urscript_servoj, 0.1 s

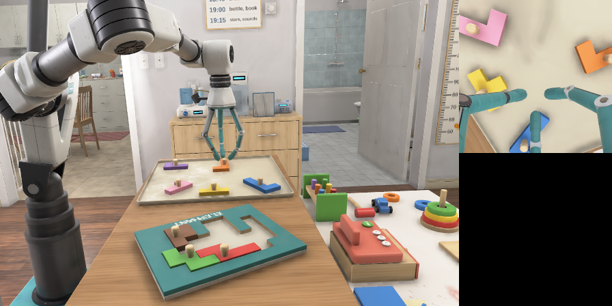R joints 127 34 -108 114 108 -79 41, 576 -79 87, 0 0 -100, 83 56 0, 28, tips 0 -20 199, 18 10 200, -18 10 199. Torso joints 198. Base. Camera 545 -1063 366, 5 96 -27, 100 -6 -4
servoj([2.2252, 0.5889, -1.8918, 1.9951, 1.8856, -1.3702, 0.7163])
rq_move(214)
set_thumb([0.000, -0.020, 0.199])
set_index([0.018, 0.010, 0.200])
set_middle([-0.018, 0.010, 0.199])
set_torso([0.198])
set_base([0.000, 0.000, 0.0000])

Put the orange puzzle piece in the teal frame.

servoj([2.1978, 0.4302, -1.8640, 1.9078, 1.9025, -1.3508, 0.8296])
set_index([0.019, 0.011, 0.200])
set_middle([-0.017, 0.010, 0.199])
set_torso([0.199])
set_base([0.000, 0.000, 0.0001])
